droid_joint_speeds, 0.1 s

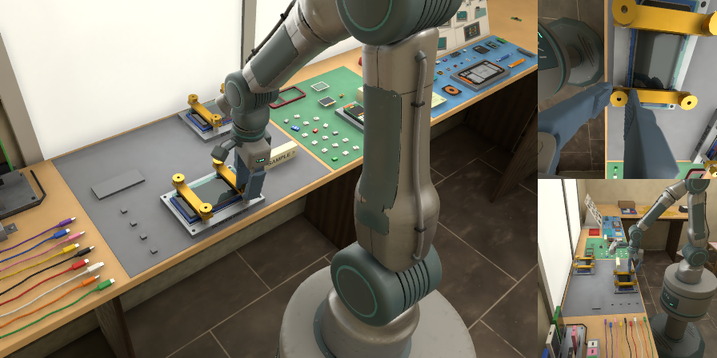R joints 26 9 133 -1 35 100, 372 -169 57, 4 -3 -100, 81 -58 5, 25. Torso joints 38. Base. Camera 22 474 760, 30 -67 -68, -88 -47 6

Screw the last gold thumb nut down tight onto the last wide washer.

[0.00, 0.01, 0.01, -0.06, -0.01, 0.64, 0.84, 0.000, 0.000, 0.000, 0.00]
